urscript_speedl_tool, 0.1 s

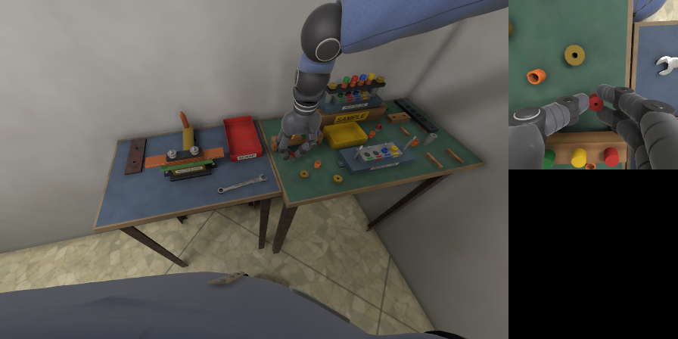R 133 491 434, 0 100 0, -99 0 -12, 7, tips 0 -16 177, 15 13 178, -15 14 178. Base. Camera 554, 0 80 60, 100 0 0

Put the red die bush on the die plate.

speedl(in_tool([0.012, -0.160, -0.129, -0.01, 0.03, -0.49]), a=5)
rq_move(255)
set_thumb([0.000, 0.010, 0.000])
set_index([0.000, 0.000, 0.000])
set_middle([0.000, 0.000, 0.000])
set_base([0.000, 0.000, 0.00])
